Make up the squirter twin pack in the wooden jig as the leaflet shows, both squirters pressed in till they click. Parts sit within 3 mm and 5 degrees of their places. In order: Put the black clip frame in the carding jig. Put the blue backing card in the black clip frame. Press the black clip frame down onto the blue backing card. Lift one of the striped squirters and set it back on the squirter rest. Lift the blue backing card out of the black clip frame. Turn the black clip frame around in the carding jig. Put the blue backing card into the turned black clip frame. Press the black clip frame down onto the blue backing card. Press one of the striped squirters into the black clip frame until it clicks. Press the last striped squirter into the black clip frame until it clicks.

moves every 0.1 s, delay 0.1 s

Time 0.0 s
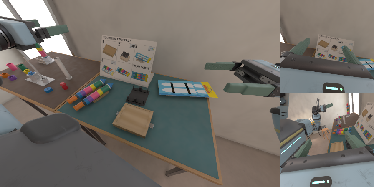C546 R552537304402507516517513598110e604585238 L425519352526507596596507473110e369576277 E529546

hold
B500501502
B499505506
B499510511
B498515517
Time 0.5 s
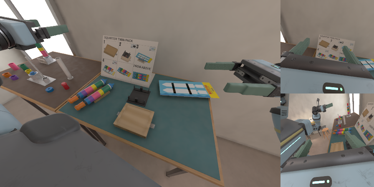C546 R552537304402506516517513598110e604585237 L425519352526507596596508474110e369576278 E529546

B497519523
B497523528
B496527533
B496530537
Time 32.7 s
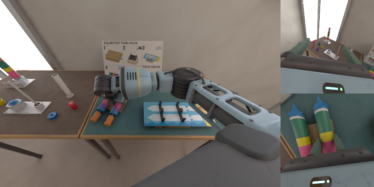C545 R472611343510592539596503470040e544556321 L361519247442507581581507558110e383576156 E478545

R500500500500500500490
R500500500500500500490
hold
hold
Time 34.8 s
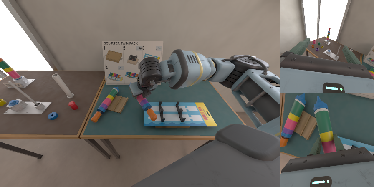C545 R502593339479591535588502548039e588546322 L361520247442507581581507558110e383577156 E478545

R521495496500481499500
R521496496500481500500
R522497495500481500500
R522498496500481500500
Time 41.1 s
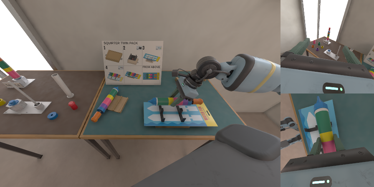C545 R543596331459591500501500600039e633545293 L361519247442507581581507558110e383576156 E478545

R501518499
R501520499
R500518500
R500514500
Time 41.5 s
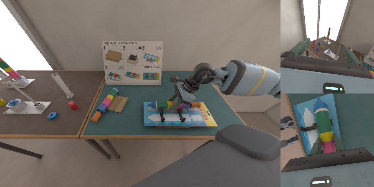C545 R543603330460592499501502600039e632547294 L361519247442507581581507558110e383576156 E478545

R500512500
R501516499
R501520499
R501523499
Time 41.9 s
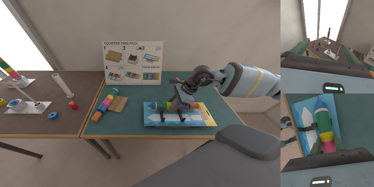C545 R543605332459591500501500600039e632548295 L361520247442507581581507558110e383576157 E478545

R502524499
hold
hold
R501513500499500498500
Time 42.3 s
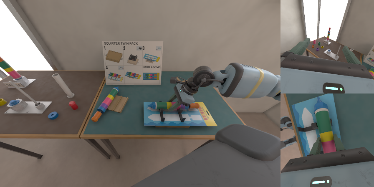C545 R543605332458591501501500600039e633548294 L361520247442507581581507558110e384577157 E478545

R500504500500500499500
R500502500500500500500
hold
hold
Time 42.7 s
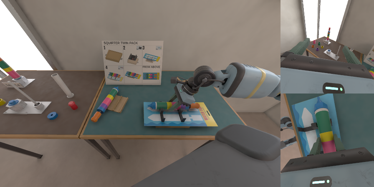C545 R543605331458591501501500600039e633548293 L361519247442507581581507558110e383576156 E478545

hold
hold
R500499500
R500497500
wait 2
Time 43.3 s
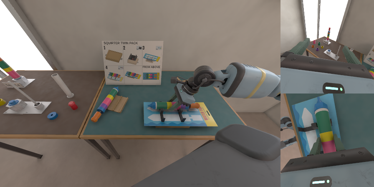C545 R543604331458591501501500600039e633548293 L361519247442507581581507558110e383576156 E478545

hold
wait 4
R500496500
R500491500
R500484500
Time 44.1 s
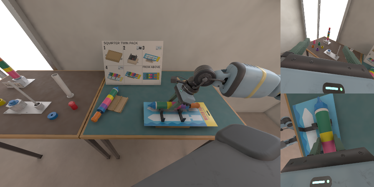C545 R543603331458591501501500600039e633548293 L361519247442507581581507558110e383576156 E478545

R500481500
R500484500
R500491500
R500495501
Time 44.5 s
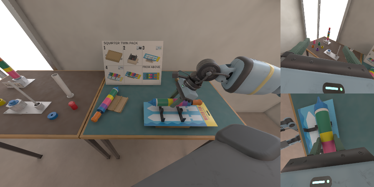C545 R543597331458591501501500600039e633546292 L361519247442507581581507558110e383576156 E478545

hold
R500499500
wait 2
R501505500499500499500
R503511500497500498500
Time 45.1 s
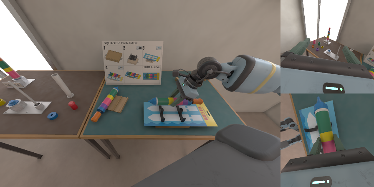C545 R543595331458591501501500600039e633546292 L361519247442507581581507558110e383576156 E478545

R502517500
R501519499
R500518499
R500515500
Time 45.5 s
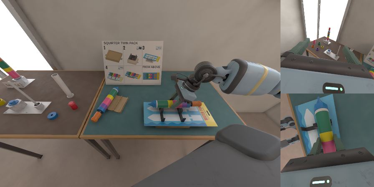C545 R543602331459591498501502600039e633548293 L361519247442507581581507558110e383576156 E478545

R500513500e498499502
R502515500
R502520500
R502523500
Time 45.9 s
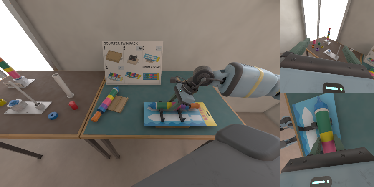C545 R543605331458591499501501600039e633548294 L361520247442507581581507558110e383577157 E478545

R502524500
hold
hold
R501513500499500498500
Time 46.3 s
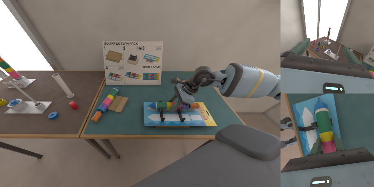C545 R543605332457590499501501600039e633548294 L361520247442507581581507558110e384577157 E478545

R500504500500500499500
R500502500500500500500
hold
hold
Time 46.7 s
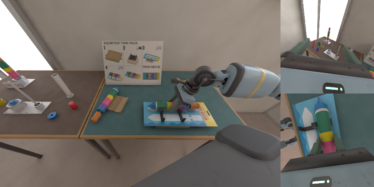C545 R543605331457590499501501600039e633548292 L361519247442507581581507558110e383576156 E478545

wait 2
R500499500
R500498500
R500497500
hold
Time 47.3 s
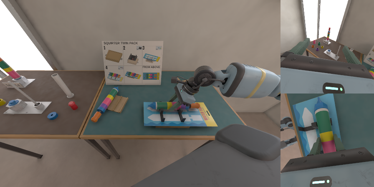C545 R543604331457590499501501600039e633548292 L361519247442507581581507558110e383576156 E478545

hold
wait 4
R500496500
R500491500
R500484500
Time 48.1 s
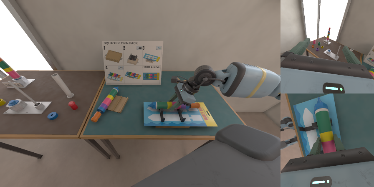C545 R543604331457590499501501600039e633547292 L361519247442507581581507558110e383576156 E478545

R500481500
R500485500
R500490500
R500495500
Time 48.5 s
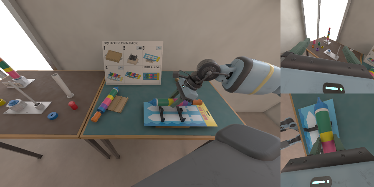C545 R543597331457590499501501600039e633546292 L361519247442507581581507558110e383576156 E478545

R500498500
hold
hold
hold
R496493501500501500500
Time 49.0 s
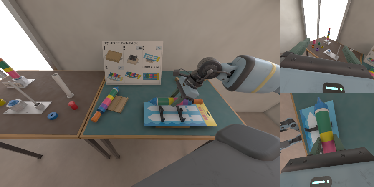C545 R543596331457590499501501600039e633546292 L361519247442507581581507558110e383576156 E478545

R491487502500504500500
R481486503500510500500
R472489505500515500500
R469492506500518499500
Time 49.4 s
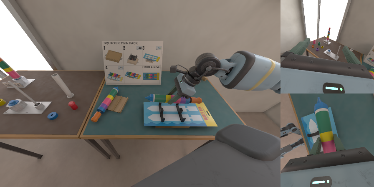C545 R537591332457590504511501599039e631546295 L361519247442507581581507558110e383576156 E478545

R470495506500518499500e479496522
R472497505500518500500
R474498505500519500500
R476499505500519500500
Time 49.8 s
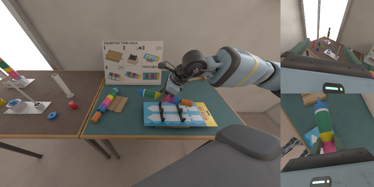C545 R525589334460590515537501593039e622544304 L361519247442507581581507558110e383576156 E478545

R476500505500519500500
R478501504500519500500
R479501504500519500500
R480501504500519500500
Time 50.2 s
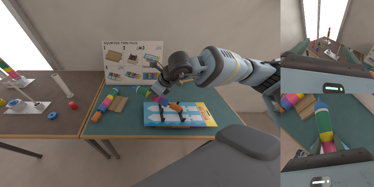C545 R515589336466591525561502579039e611545312 L361519247442507581581507558110e383576156 E478545

R480502504499519500500e471498515
R481503504499519500500e472498513
R481504504500519500500e471499512
R481504504500518500500
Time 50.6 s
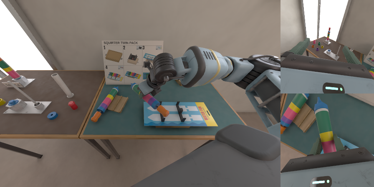C545 R507590338473591531579502561039e599544318 L361519247442507581581507558110e383576156 E478545

R481506503500518500500
R481504503500519500500
R480506503500519500500
R479506503500519500500
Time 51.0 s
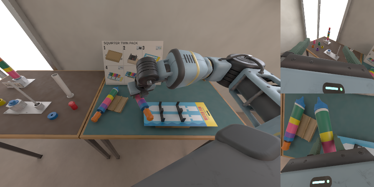C545 R498593339484591538594503534039e586545323 L361519247442507581581507558110e383576156 E478545

R479507504500518500500
R478508504500518500500
R477509503500519500500
R475510503500519500500e460504499
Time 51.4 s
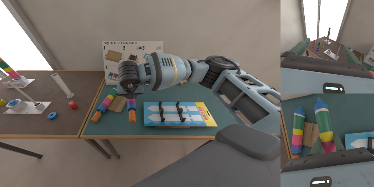C545 R489596341495591541600503507039e570547325 L361519247442507581581507558110e383576156 E478545

R474511503500518500500e460503497
R472513504500517500500
R472515503500516500500
R479518502500512500500
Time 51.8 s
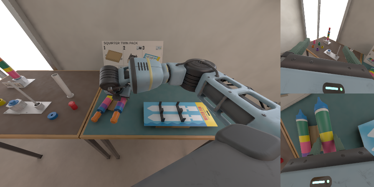C545 R477602343506592540598502480039e553550323 L361519247442507581581507558110e383576156 E478545

R488519501500506500500
R496518501500502501500
R499514501500501501510
R500508500500500500507
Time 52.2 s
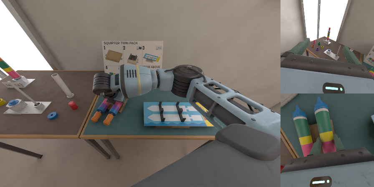C545 R472609343509592539596502471039e544554321 L361519247442507581581507558110e383576156 E478545

hold
hold
hold
hold
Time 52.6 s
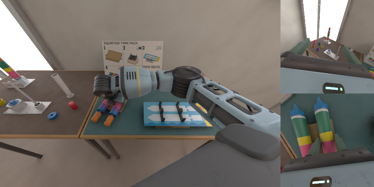C545 R472611343510592539596502471046e544555321 L361519247442507581581507558110e383576156 E478545

hold
R500493500
R501485500
R502475498500499500500
R505470494500497500514
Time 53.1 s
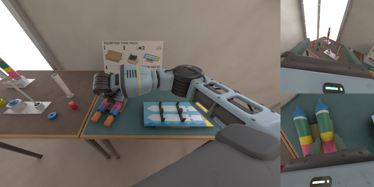C545 R472608343509592539596503471046e544554321 L361519247442507581581507558110e383576156 E478545

R509464487500491499500
R514462480500486499500
R516461478500484499500
R515463478499483498500e522477504
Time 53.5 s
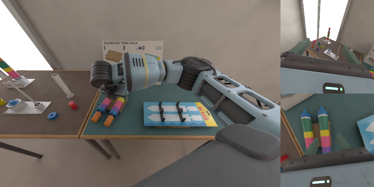C545 R476593338505591540599502483060e550546323 L361519247442507581581507558110e383576156 E478545

R514465480499485498500e520469502
R513468482500487499500e518468500
R510476486500491499500
R506486491499495499500
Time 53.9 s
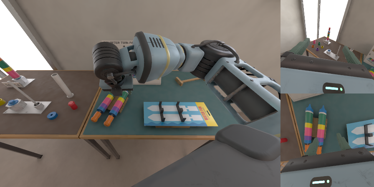C545 R482577329497591541600501506060e559534324 L361519247442507581581507558110e383576156 E478545

R502494496
hold
R500500500500500500500
hold
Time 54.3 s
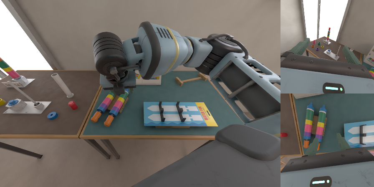C545 R484573326496592540599500510060e560532324 L361519247442507581581507558110e383576156 E478545

B500500499
B503504492
B508510479
B513518464
B518524451
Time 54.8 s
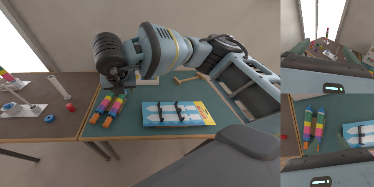C545 R484573327496591540599500510060e559532324 L361519247442507581581507558110e384576155 E478545

B522529441
B525531435
B525532434
B524530437
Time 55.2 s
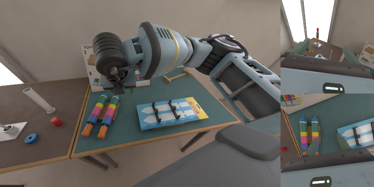C545 R484574327496591540599500510060e559532324 L361519247442507581581507558110e386576153 E478545

B521527444
B517522454
B512516467
B507508482
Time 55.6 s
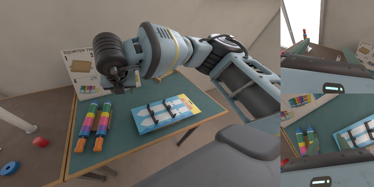C545 R484574326496592540599500510060e560532324 L361519247442507581581507558110e385576154 E478545

hold
hold
hold
hold
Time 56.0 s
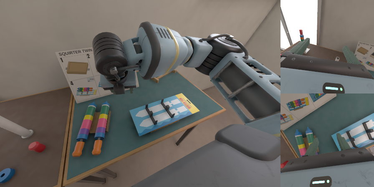C545 R484574326496592540599500510060e560532324 L361519247442507581581507558110e383576156 E478545

hold
hold
hold
R508500504500500500484 L503498506497500499483
R517500508500501500469 L507496513494500497500
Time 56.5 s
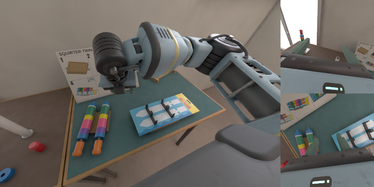C545 R484574326496592540599500510060e560532324 L361519247442507581581507558110e383576156 E478545

R531500515499501501500 L513494522490501494500
R538500519498501501500 L516494526487501493500
R528500513498501501500 L512496518491500495500
R510501504 Le494490511
